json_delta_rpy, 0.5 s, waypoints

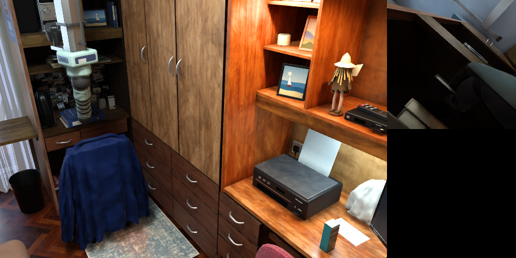R 601 -218 570, 96 -28 -1, 4 12 99, 6, tips 15 36 124, 21 58 126, 5 56 126, -11 53 122, -29 52 110. Base. Camera -1758 1056 1146, 57 -70 -43, -77 -63 0

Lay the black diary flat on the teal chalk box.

{"arm": {"position": {"x": -6.3, "y": 2.0, "z": 2.1}, "rotation": {"roll": 0.2, "pitch": -0.4, "yaw": 0.0}, "grip": 0.00, "thumb": {"thumb_x": 4.8, "thumb_y": 37.1, "thumb_z": -19.7}, "index": {"index_x": -2.1, "index_y": -21.8, "index_z": -10.2}, "middle": {"middle_x": 0.0, "middle_y": -10.4, "middle_z": -5.0}, "ring": {"ring_x": 0.9, "ring_y": -8.1, "ring_z": -3.3}, "little": {"little_x": -0.3, "little_y": 0.2, "little_z": -0.1}}, "base": {"forward": -0.2, "left": 0.1, "turn_left": 0.0}}
